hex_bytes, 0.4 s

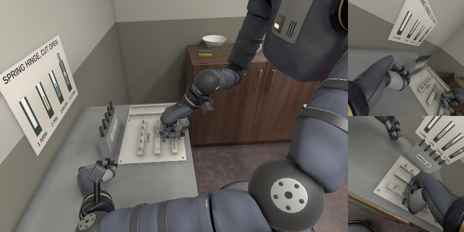R -17 478 543, -2 100 -2, -100 -2 -5, 0, tips 17 40 103, 20 51 104, 6 44 72, -10 40 65, -21 40 58. L -182 431 396, 31 34 89, 94 0 -33, 0, tips 14 -39 123, 22 -48 125, 4 -49 125, -12 -51 122, -28 -53 110. Base. Camera 499, -2 58 81, 100 3 0

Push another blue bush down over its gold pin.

7F57FE831800800800FFF800800800800800800800800800800800800800800800800800800800800800FFF800800800800800800800800800800800800800800800800800800
